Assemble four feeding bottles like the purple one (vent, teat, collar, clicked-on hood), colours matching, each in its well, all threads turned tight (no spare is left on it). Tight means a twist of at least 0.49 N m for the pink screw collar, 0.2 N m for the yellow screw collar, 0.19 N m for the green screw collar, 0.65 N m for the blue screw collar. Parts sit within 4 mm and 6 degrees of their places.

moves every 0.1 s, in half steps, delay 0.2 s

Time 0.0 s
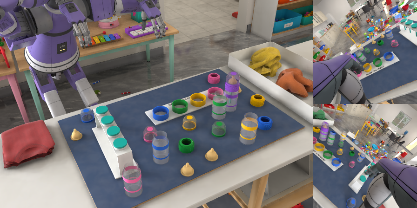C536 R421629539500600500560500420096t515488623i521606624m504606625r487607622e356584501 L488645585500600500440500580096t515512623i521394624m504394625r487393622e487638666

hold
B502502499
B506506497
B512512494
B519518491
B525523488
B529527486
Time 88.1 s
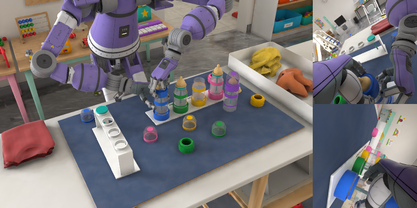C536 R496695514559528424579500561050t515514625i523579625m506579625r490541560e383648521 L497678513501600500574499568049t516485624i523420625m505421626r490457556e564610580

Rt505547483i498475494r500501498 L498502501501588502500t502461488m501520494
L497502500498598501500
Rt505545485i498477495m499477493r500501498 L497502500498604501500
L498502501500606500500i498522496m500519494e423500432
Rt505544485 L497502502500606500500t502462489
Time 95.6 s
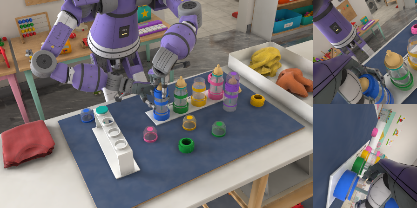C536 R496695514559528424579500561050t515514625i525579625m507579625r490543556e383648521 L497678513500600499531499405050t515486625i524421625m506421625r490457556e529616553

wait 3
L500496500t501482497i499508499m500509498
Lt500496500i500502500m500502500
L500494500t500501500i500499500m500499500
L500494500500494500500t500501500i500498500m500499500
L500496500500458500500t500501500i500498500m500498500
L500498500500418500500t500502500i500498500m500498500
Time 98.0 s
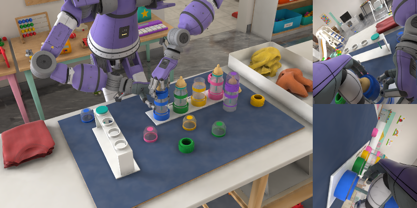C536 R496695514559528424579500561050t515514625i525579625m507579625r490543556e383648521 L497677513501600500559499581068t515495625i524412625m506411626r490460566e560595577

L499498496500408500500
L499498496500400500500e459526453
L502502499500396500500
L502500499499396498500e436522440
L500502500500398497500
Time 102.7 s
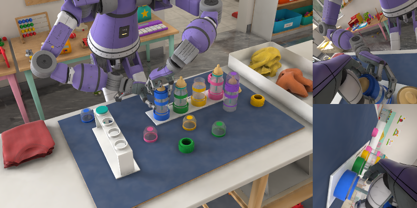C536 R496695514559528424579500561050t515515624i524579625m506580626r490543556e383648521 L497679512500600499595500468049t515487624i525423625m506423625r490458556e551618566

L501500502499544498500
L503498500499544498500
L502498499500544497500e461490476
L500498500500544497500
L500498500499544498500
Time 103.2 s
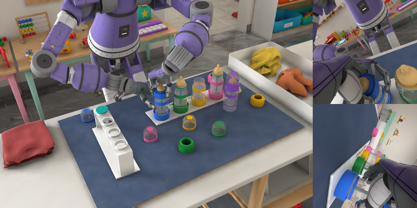C536 R496695514559528424579500561050t515515624i524579625m506580626r490543556e383647521 L497679513499600500573500432049t515487624i525423625m506423625r490458556e541618559

L502498499499544498500
L502498499499544498500
L500498500499544498500
L500498500500544500500e469488487
L502498499500544500500
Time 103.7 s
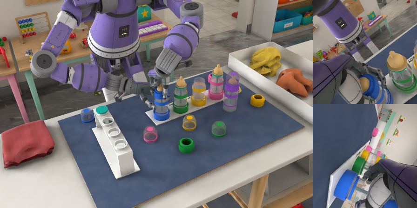C536 R496695514559528424579500561050t515515624i524579625m506580626r490543556e383648521 L497679513500600500539500408049t515487624i525423625m506423625r490458556e531618554

L502498499499534498500
L500498500499518498500
L500498500t503459488m500522493r500499500
hold
hold
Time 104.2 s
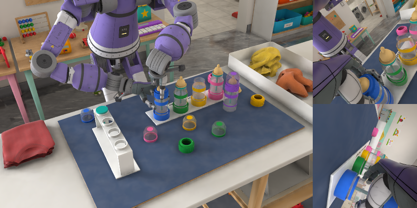C536 R496695514559528424579500561050t515515624i523579625m506580626r490543556e383647521 L497679513500600500511500401049t515487624i525423625m506423625r490458556e524616552

Lt501476496i498513498m500512497
L502496499t500498500i500501500m500501500
Lt500501500i500499500m500499500r500501500
L500494500500494500500t500501500i500498500m500498500
L500496500499458498500t500501500i500498500m500498500
L500498500499418498500t500501500i500498500m500498500
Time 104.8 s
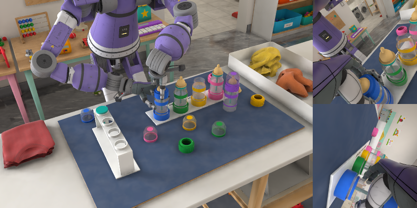C536 R496695514559528424579500561050t515515624i523579625m506580626r490543556e383647521 L497679513500600500511500401053t515490625i525422626m506422626r490457556e524616552

L500500500498400501500t501506499i499493500m500493500r500501503
L500500500500398503500t501507499i499490500m500488499r500501505e585510545
L498500501501396502500t500505500i499493500m500491499r500502507
L499500498501396502500t500501501i499498500m500498500r500501506e584502561
L499500498498398501500t500499500r500501504
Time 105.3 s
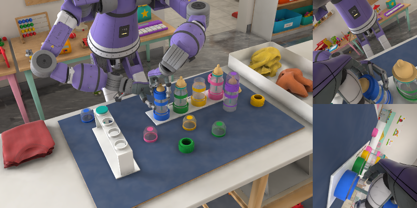C536 R496695514559528424579500561050t516514624i523579625m506579626r490543556e383647521 L497678512501600499572499431066t515495624i524414626m507413626r490459559e539618558

L500500500498400501500t500498500m500503500r500500503e572486564
L500500500498400501500
L500500500498398501500e546452548
L497500500500412503500e526436530
L498500501500432503500
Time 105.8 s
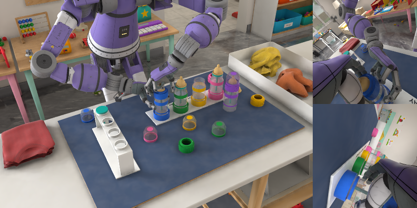C536 R496695514559528424579500561050t516514624i523579625m506579626r490543556e383648521 L498678512502600500598498520069t515495624i523412626m507412625r490460566e559616574

L498500501498438501500e506460508
L500502503500436500500e510502510
L498500501501432502500e512546514
L500498497500430500500e505574511
L504500495500418500500
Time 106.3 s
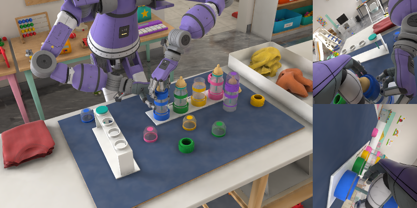C536 R496695514559528424579500561050t516514624i523579625m506579626r490543556e383648521 L497678513501600501562499579068t515495624i523412626m507412625r490460566e563605579

Rt503542486 L503502498500404500500
L502500499499400498500
L500500500499400498500
L499500498499434498500
L500500500499472498500e477502477
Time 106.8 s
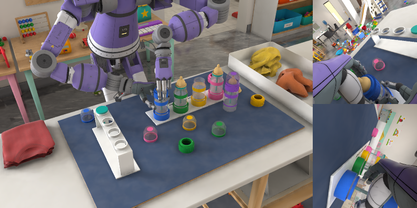C536 R496695514559528424579500561050t516514624i523579625m506579626r490543556e383647521 L498678512499600501485499599068t515495624i523412626m507412625r490460566e559620575

hold
L498502501502500499500
hold
Lt500498500i500501500m500502500
Lt500493500i500506500m500507500
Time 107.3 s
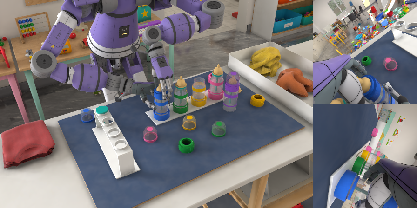C536 R496695514559528424579500561050t515514624i523579625m506579626r490543556e383648521 L498678512500600500456500590068t515495624i523412626m507412625r490460566e554622570

L500504500t500488500i500511500m500512500
L500506500t500488500i500511500m500512500
L500506500500502500500t500501500i500511500m500506500
L500506500500520500500t501486499i500504500m500505499r500500499
L498506501500546500500t503466493i499510498m499512496r500500497
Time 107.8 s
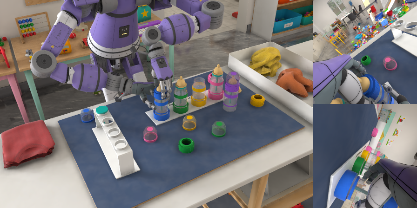C536 R496695514559528424579500561050t515514624i523579625m506579626r490543556e383648521 L497679512500600500457500590053t515488624i524420626m506421625r490460566e553623570

L500504503500560500500t504449483i498518495m499519493
L500504500501562502500t504452484i498520495r500500497e533480533
L499504498501562502500t503452482i498525494m500525492r500500497
L500504500500562500500
L500504500500564500500r500500497
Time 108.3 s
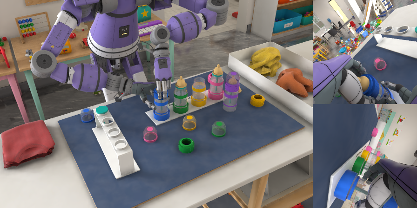C536 R496695514559528424579500561050t516514624i523579625m506579626r490543556e383648521 L497679512500600501495499600049t516485624i524421625m505421625r490460563e560620576

L498504501500564500500e512476514
L498504501501564502500t498452482m501523492r500499497
L498504501501562502500
Rt503543486i499476495m499478494 L498504501500552503500t491452482m501522493r500499498
Rt503545484i499475494m499476493 L497504502498536501500
